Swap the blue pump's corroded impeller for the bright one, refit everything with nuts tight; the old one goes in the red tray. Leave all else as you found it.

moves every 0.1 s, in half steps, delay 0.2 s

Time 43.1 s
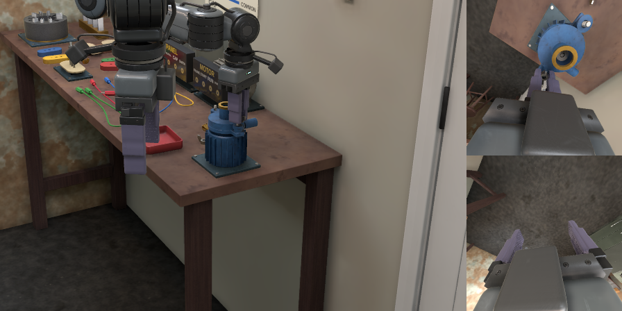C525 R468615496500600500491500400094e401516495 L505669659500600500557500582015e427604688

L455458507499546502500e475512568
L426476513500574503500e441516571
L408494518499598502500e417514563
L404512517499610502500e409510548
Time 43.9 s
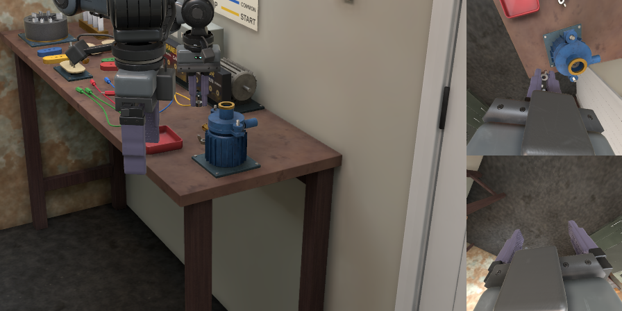C525 R468615496500600500491500400094e401516495 L479663664501600500599500487015e401608711

L468588507500610500500
L474598506500608500500
L478598504500600500500
L484586501500568500500
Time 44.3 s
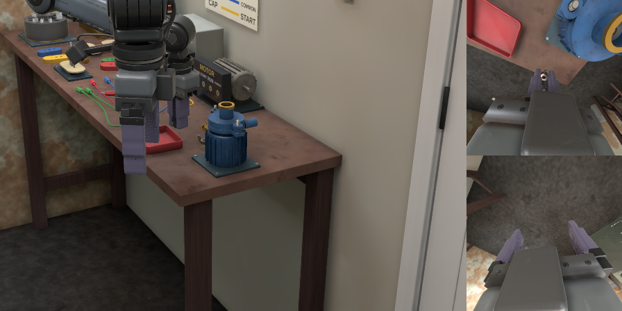C525 R468615496500600500491500400094e401516495 L470678666500600500563500423015e392607708

L493568500500536500500
L497546500
L500526500
L500512500500500500500
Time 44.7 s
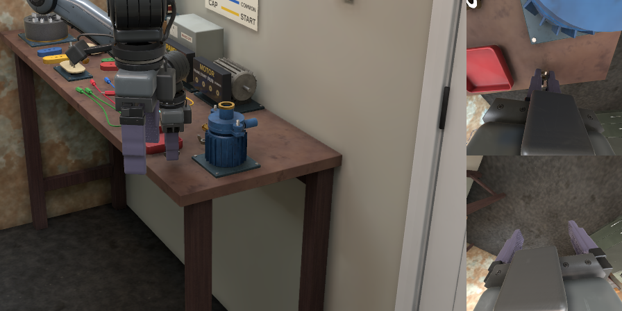C525 R468615496500600500491500400094e401516495 L466698666500600501513501401015e395608708

hold
hold
L500500500
hold
hold
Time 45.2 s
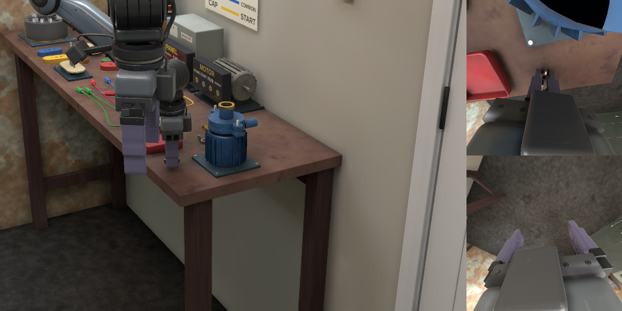C525 R468615496500600500491500400094e401516495 L467700666500600501513501401015e395608708

hold
L500500500500500500513
hold
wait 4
L500490500
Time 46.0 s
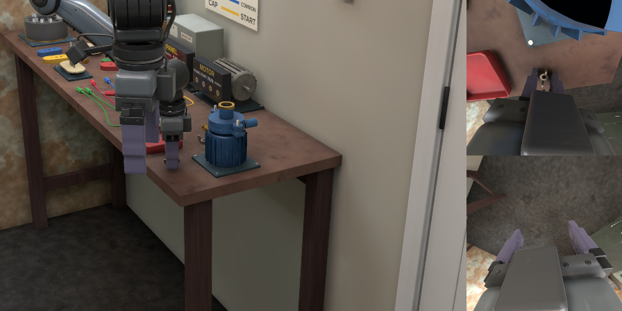C525 R468615496500600500491500400094e401516495 L466700666500600501513501401028e395608708

L500468500
L503442502
L512416504500502500500
L524402505500506500530
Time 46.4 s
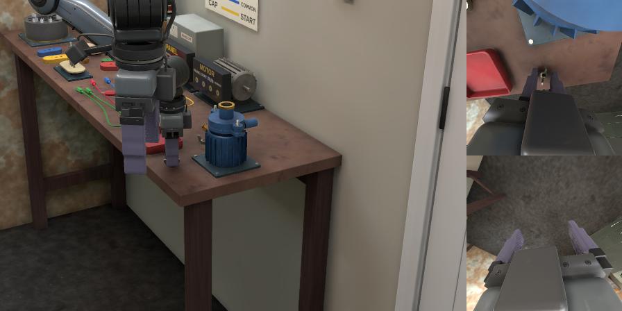C525 R468615496500600500491500400094e401516495 L467695666500600500513500401028e393607709

L531398505500508500500
L538398505499506502500
L550402506499508502500
L564418507502510501500
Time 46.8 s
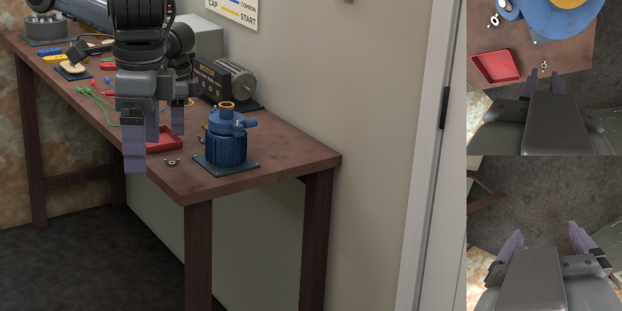C525 R468615496500600500491500400094e401516495 L472673667501600500508500400028e393607708

L581444511502508501500
L585472512500506500500
L576498511500506500500
L560520509
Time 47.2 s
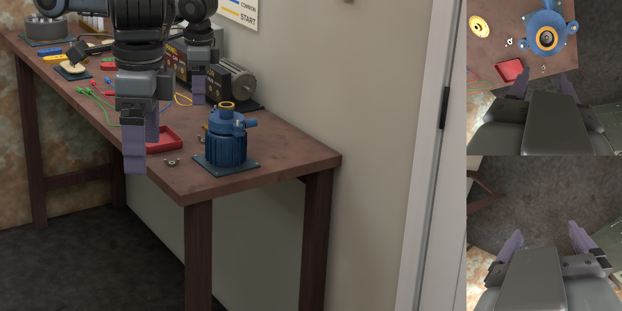C525 R468615496500600500491500400094e401516495 L485659669500600500503500400058e401608703

L534540505501502498500
L512550501
L502542501
L502524501
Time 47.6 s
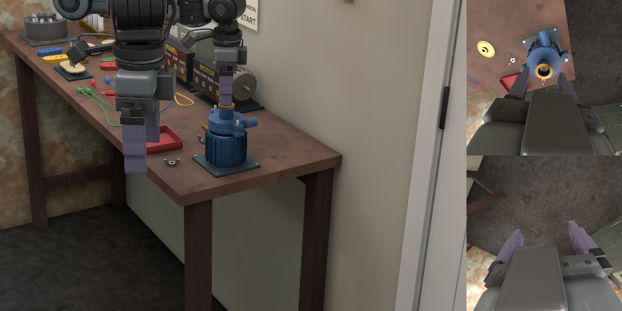C525 R468615496500600500491500400094e401516495 L498662671500600500500500400058e412608699

L500510500
hold
hold
hold
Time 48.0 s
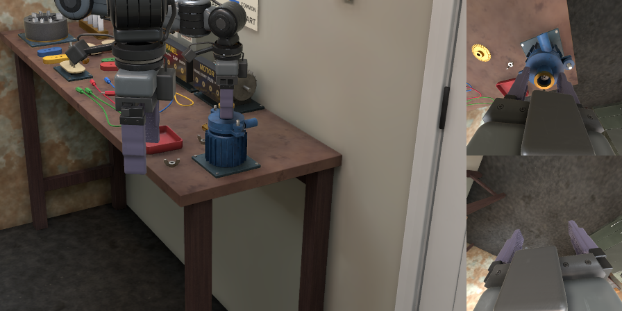C525 R468615496500600500491500400094e401516495 L498668671500600500500500400058e413608700

L500500500500500500460
L500500500500500500460
L500500500500500500460
L500500500500500500460
L500500500500500500462
hold
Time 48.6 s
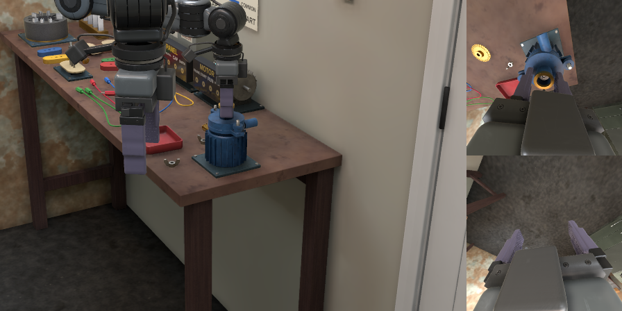C525 R468615496500600500491500400094e401516495 L498668671500600500500500400038e413608700

L500496500
L500482500
L502460501
L505442506
L513436519
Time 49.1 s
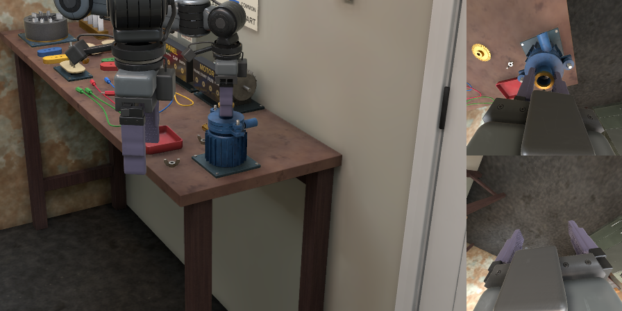C525 R468615496500600500491500400094e401516495 L498667671500600501500501400037e412608700

L524452542
L535476567
L542500585
L547522588
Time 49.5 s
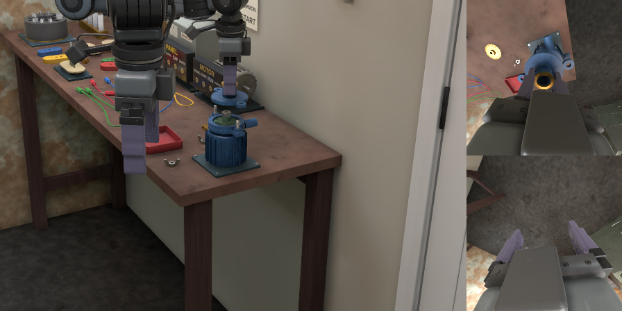C525 R468615496500600500491500400094e401516495 L502655678500600500499500400037e415608699

L543550580500500500500
L535574567
L527590554
L523596544
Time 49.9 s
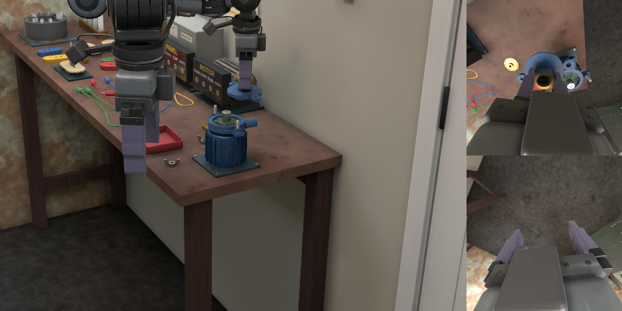C525 R468615496500600500491500400094e401516495 L510661694500600500499500400037e420607700

L520596537
L515588531
L509570519
L504550508
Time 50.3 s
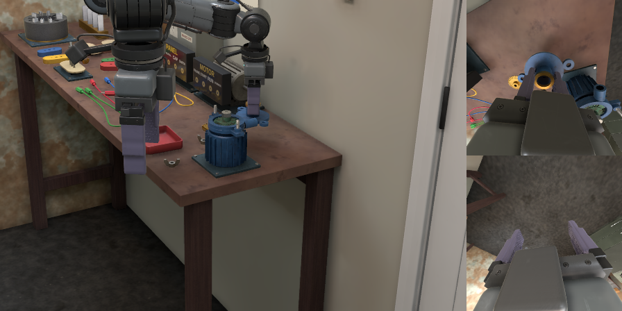C525 R468615496500600500491500400094e401516495 L516685705500600500500500400037e430605705

L502532501
L500518500
hold
hold
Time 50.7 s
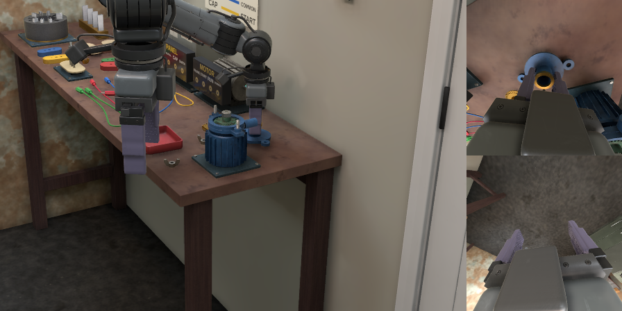C525 R468615496500600500491500400094e401516495 L517696707500600500499500400037e435603706

hold
L500502500500500500521
hold
hold
hold
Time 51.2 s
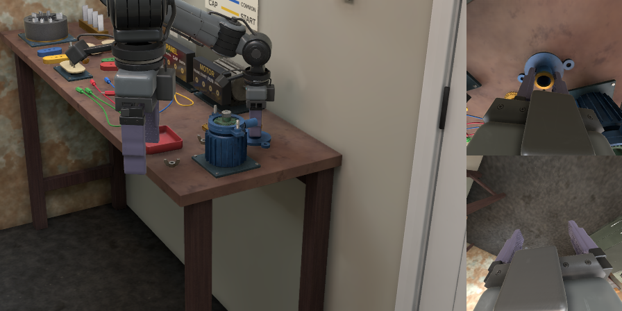C525 R468615496500600500491500400094e401516495 L517696707500600500499500400037e435603706

hold
hold
L500498500
L500478500
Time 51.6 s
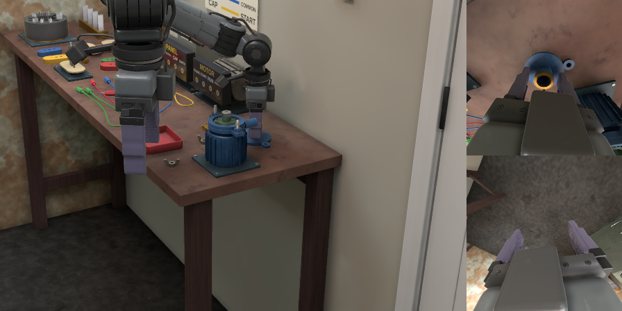C525 R468615496500600500491500400094e401516495 L517696707500600500499500400058e435603706

L498452499500502500500
L495430489500524500500
L490416480500554500474
L486416472499580502500
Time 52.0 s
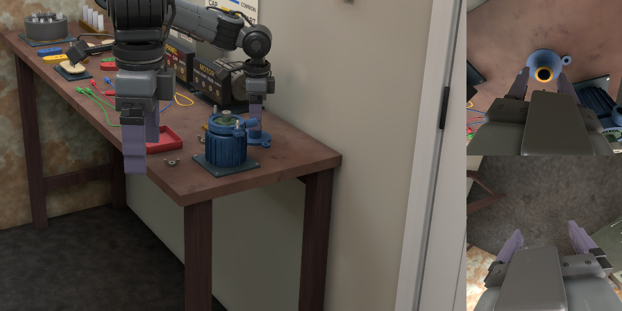C525 R468615496500600500491500400094e401516495 L516687706500600500492500400058e430605706

L483426465499596502500
L481436462500604500500
L479442460500604500500
L477452454500604503500
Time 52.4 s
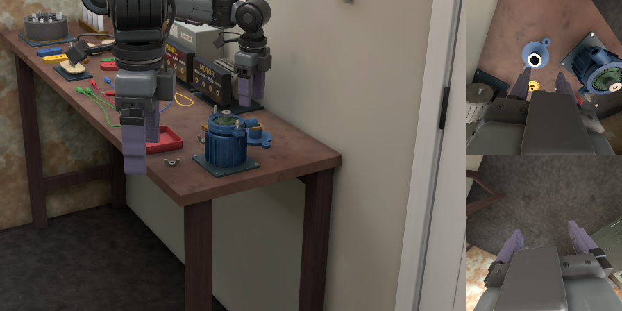C525 R468615496500600500491500400094e401516495 L513671700501600500438500422046e425606705

L474462447500604503500
L471476442500604500500
L467486437500602500500
L465494435499596502500
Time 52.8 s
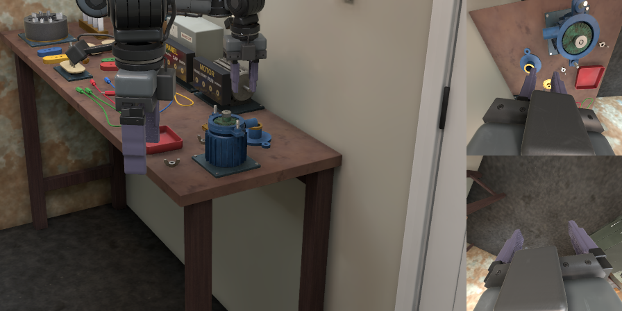C525 R468615496500600500491500400094e401516495 L507661687501600500400501501032e423606696

L470498436499590502500
L475506450500572500500
L481512464500552500500e493502503
L488522479499534502500e496504522
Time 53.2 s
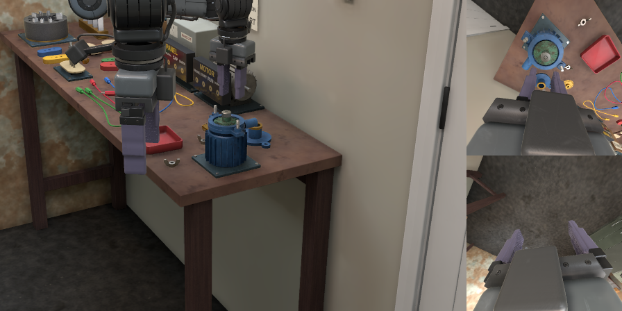C525 R468615496500600500491500400094e401516495 L500661674501600500422500563032e421606690

L494532488499520502500e503504537
L498526496500508500500
L498510499500502500500
hold
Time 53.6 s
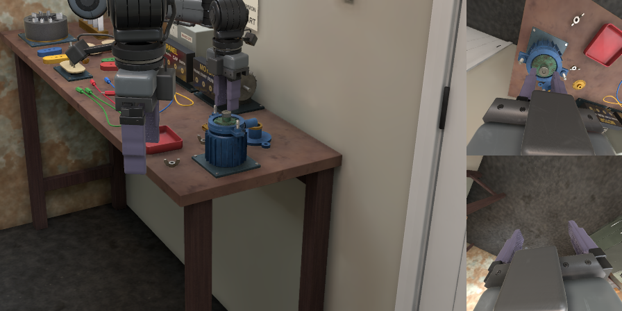C525 R468616496500600500491500400094e401516495 L498666671500600500435500576032e421607696

hold
L500514500
L501528498500500500468
L502520501
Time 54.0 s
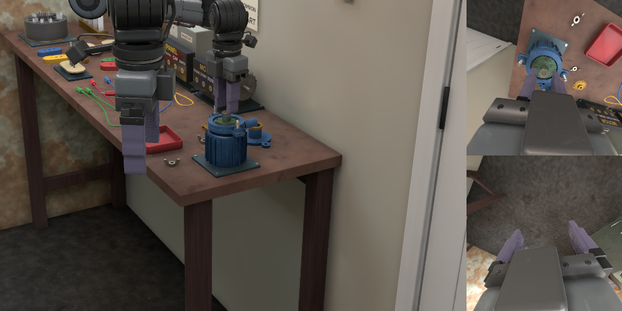C525 R468615496500600500491500400094e401516495 L498668671500600500435500576032e421607697

L502506501
hold
hold
hold
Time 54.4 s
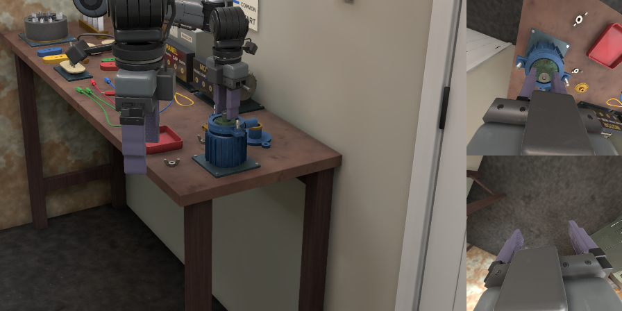C525 R468615496500600500491500400094e401516495 L498670671500600500435500576024e423607700

hold
hold
L500500500500492500500
L500500500500452500500
L500500500500410500500
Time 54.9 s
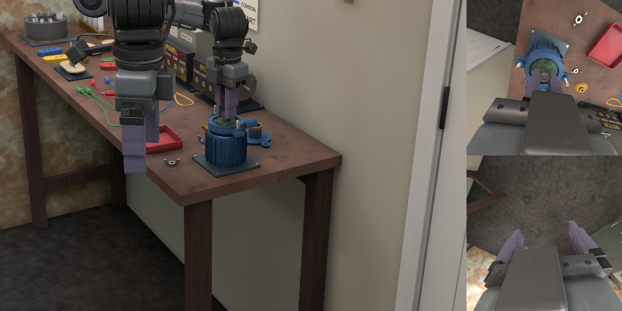C525 R468615496500600500491500400094e401516495 L498670671500600500435500576020e422607700

L500500500500392500500
L500498500500390500500
L500498500500390500500
L500498500500390500500
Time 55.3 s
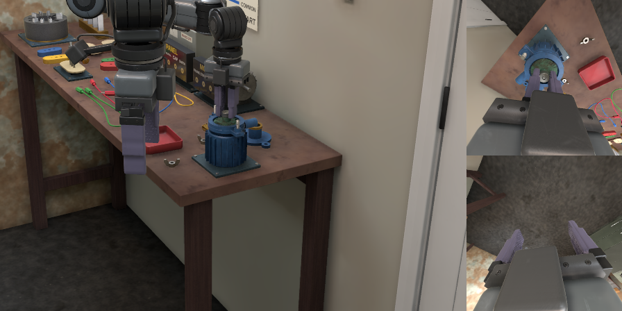C525 R468616496500600500491500400094e401516495 L498670671500600500402500519020e417608700

L500498500500390500500
L500498500500390500500
L500498500500390500500
L500498500500392500500
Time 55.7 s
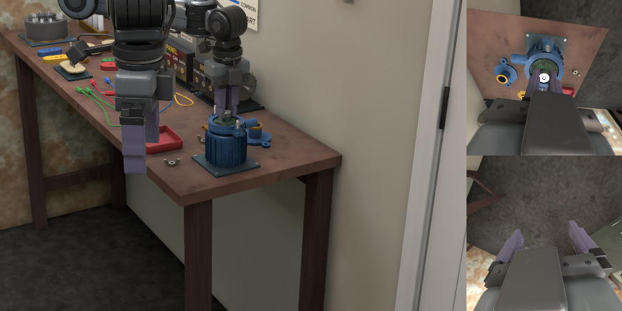C525 R468615496500600500491500400094e401516495 L498670671500600500415500447020e414608700

L500498500500392500500
L500498500500390500500
L500498500500390500500
L500498500500392500500
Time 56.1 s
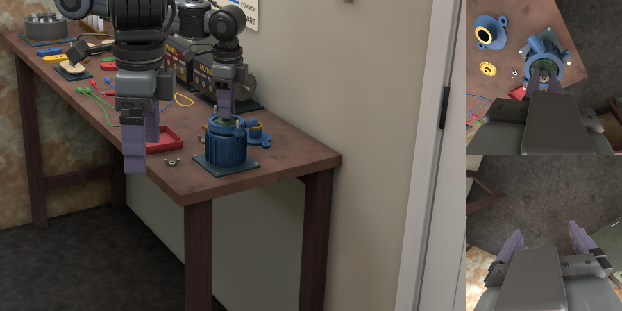C525 R468615496500600500491500400094e401516495 L498670671500600500483500401020e413608700

L500498500500392500500
L500498500500390500500
L500498500500390500500
L500498500500390500500
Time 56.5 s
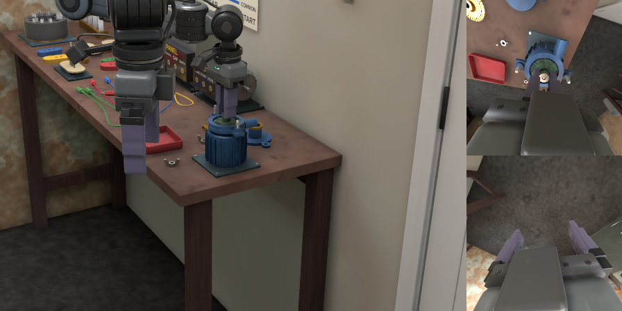C525 R468615496500600500491500400094e401516495 L498670671500600500571500429020e414608698

L500498500500390500500
L500498500500390500500
L500498500500392500500
L500498500500392500500
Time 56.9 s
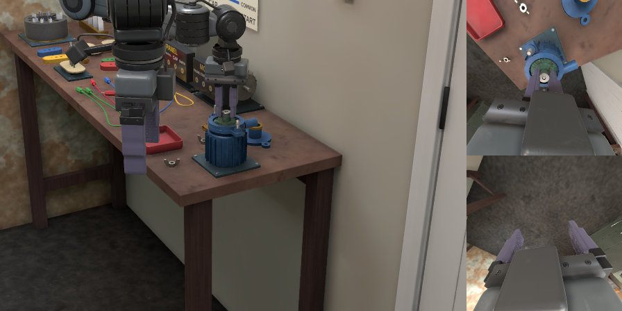C525 R468615496500600500491500400094e401516495 L498670671500600500600500507020e418607696

L500498500500390500500
L500498500500390500500e512496487
L500498500500390500500e501500498
L500498500500398500510e502500501
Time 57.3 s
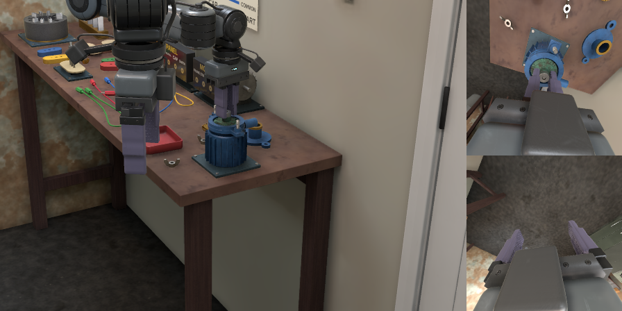C525 R468615496500600500491500400094e401516495 L498670671500600500569500573020e421606692

L500500500500438500500
L500500500500480500500
hold
hold
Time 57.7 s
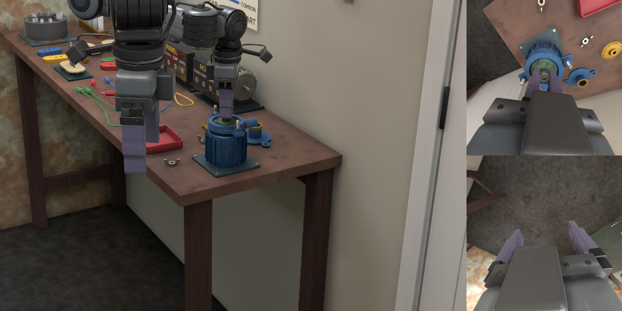C525 R468615496500600500491500400094e401516495 L498670671500600500506500600020e422606691

hold
L500500500500508500500
L500500500500546500500
L500500500500588500500
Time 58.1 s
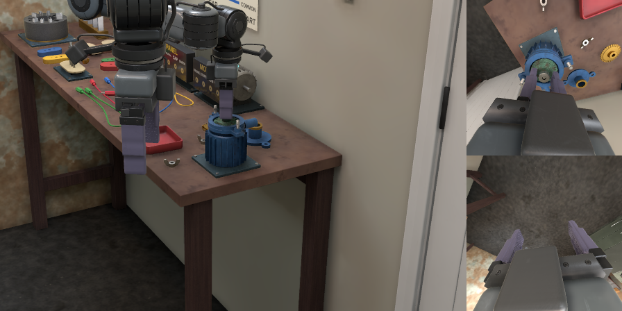C525 R468615496500600500491500400094e401516495 L498670671500600500507500600030e422606691

L499500502500608500500
L500500500500610500500
L500500500500610500500
L500498500497608500500
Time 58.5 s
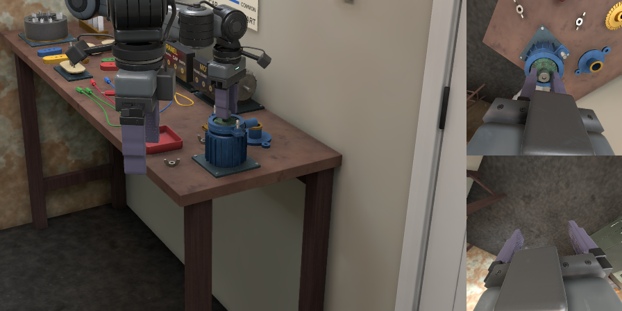C525 R468615496500600500491500400094e401516495 L498670671500600501559500581030e419607695

L499500502499608502500
L500500500500610500500
L500500500500610500500
L501500498498608499500
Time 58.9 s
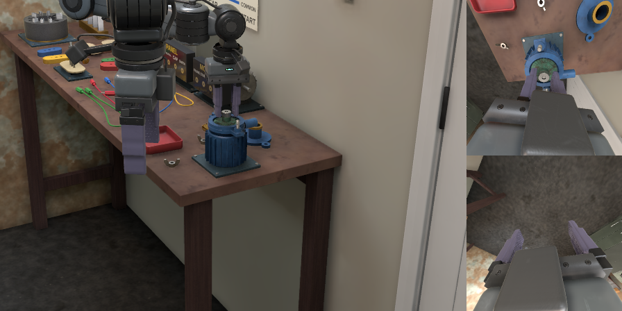C525 R468615496500600500491500400094e401516495 L498670671500600500600500510030e415608698

L500500500497608500500
L498500499499610502500
L500500500500610500500
L502500501500610500500
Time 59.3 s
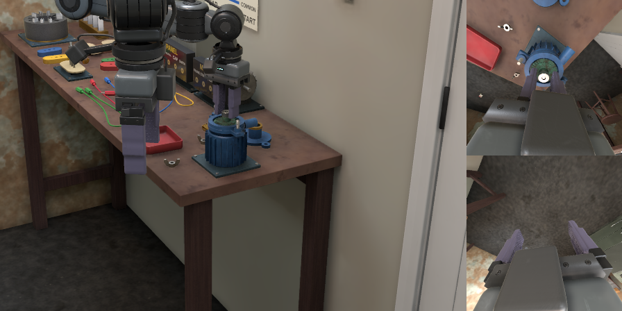C525 R468615496500600500491500400094e401516495 L498670671500600500573500432030e413608699

L500500500500608500500
L501500498500608500500
L500500500500610500500
L500500500500610500500
